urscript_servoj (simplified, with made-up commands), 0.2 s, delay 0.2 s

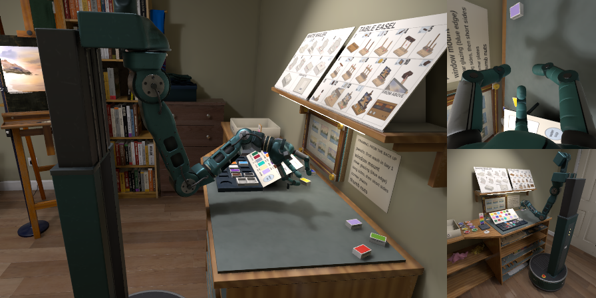R joints -19 11 114 -53 -59 -131, 593 32 949, 66 -20 -72, -61 41 -68, 43, tips 0 -30 152, 26 15 152, -25 15 152. Torso joints 635. Base. Camera 186 -849 1361, 13 94 -32, 99 -13 3
servoj([-0.3293, 0.1985, 1.9981, -0.9320, -1.0308, -2.2782])
rq_move(181)
set_thumb([0.000, -0.030, 0.152])
set_index([0.026, 0.015, 0.152])
set_middle([-0.025, 0.015, 0.152])
set_torso([0.635])
set_base([0.000, 0.000, 0.0000])

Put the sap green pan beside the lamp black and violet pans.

servoj([-0.1275, 0.3227, 1.7240, -1.0182, -0.8705, -2.2448])
rq_move(180)
set_index([0.027, 0.015, 0.152])
set_middle([-0.026, 0.015, 0.152])
